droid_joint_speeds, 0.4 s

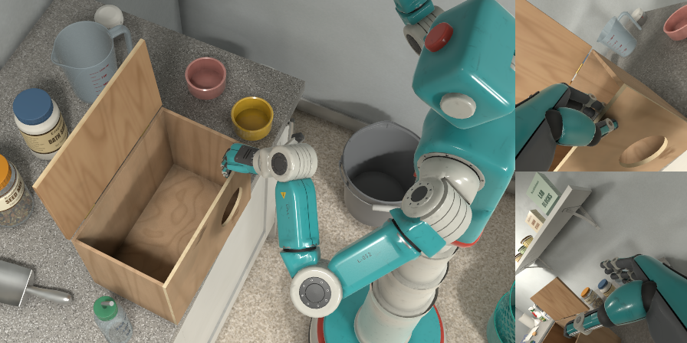R joints 39 34 14 106 86 -63 69, 391 -176 384, 18 97 13, 98 -18 -2, 63, tips 10 -8 81, 14 69 82, 3 70 83, -8 70 80, -19 69 68. L joints 45 48 -34 127 36 -89 46, 373 147 201, 20 -1 -98, -98 5 -20, 0, tips 10 -24 82, 13 -35 82, 1 -35 83, -8 -35 81, -19 -37 73. Torso joints 485. Camera 90 702 1374, 19 -42 -89, -91 -42 1

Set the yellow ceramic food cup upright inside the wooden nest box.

[0.00, 0.00, 0.00, 0.00, 0.00, 0.00, 0.00, 0.00, 0.000, 0.000, 0.000, 0.000, 0.000, 0.000, 0.000, 0.000, 0.000, 0.000, 0.000, 0.000, 0.000, 0.000, 0.000, -0.26, 0.35, 0.23, 0.25, 0.30, 0.24, -0.11, 1.00, 0.000, 0.000, 0.000, 0.000, 0.000, 0.000, 0.000, 0.000, 0.000, 0.000, 0.000, 0.000, 0.000, 0.000, 0.000, 0.000]
